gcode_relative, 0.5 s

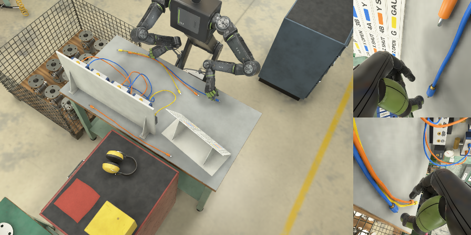R 235 -198 850, -13 -73 -67, 99 -17 0, 17, tips 15 24 124, 15 70 125, 6 43 74, -10 41 66, -22 40 59. L 301 366 845, 1 74 -67, -100 2 0, 18, tips 15 -24 124, 15 -70 125, 7 -44 74, -10 -40 66, -21 -39 60. Base. Camera 1390 687 2550, -42 -23 -88, -54 84 3

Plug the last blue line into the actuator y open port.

T1 G91 G1 X-5.3 Y-15.8 Z-5.7 A0.4 B-0.3 C-2.0 S17.6
T2 G91 G1 X-2.9 Y1.2 Z-2.9 A-0.1 B0.0 C0.3 S17.8
